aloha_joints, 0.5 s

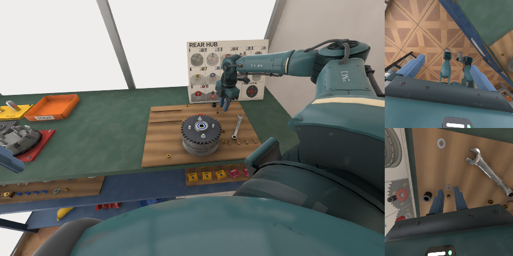R joints 102 74 -120 82 -84 72 -74, 438 -512 44, 0 0 -100, -98 18 0, 25. L joints 106 48 -82 116 -71 103 -109, 377 177 261, 0 0 -100, 0 -100 0, 110. Torso joints 406. Base. Head -38 47. Camera 92 -49 484, 54 -42 -73, -61 -79 0
[1.845, 0.833, -1.424, 2.018, -1.246, 1.800, -1.904, 1.00, 1.776, 1.295, -2.092, 1.430, -1.466, 1.258, -1.284, 0.22, 0.406, 0.000, 0.000, 0.000, -0.662, 0.814]

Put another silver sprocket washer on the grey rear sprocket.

[1.845, 0.833, -1.424, 2.017, -1.246, 1.800, -1.904, 1.00, 1.715, 1.272, -2.100, 1.406, -1.458, 1.193, -1.288, 0.22, 0.406, 0.000, 0.000, 0.000, -0.659, 0.813]
